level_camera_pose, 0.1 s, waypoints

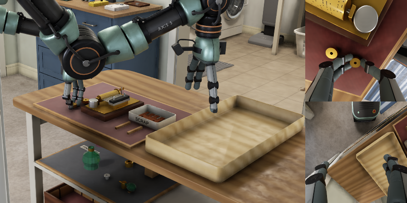R 138 436 1148, 0 100 0, -26 -1 96, 126, tips 0 -75 146, 12 74 147, -12 74 147. L -247 667 1625, -1 100 0, -34 0 -94, 17, tips 0 17 145, 12 -15 147, -12 -17 147. Base. Camera 693, 1 37 93, 100 -4 0
R535609537500600500474499596126t500500500i500500500m500500500 L438667656499600500466500406017t500500500i500500500m500500500 B500500500

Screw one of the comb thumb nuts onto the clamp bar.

R535609537500600500473500596126 L438667656500600500465500406001t500489496i500509497m500509497 B499501500
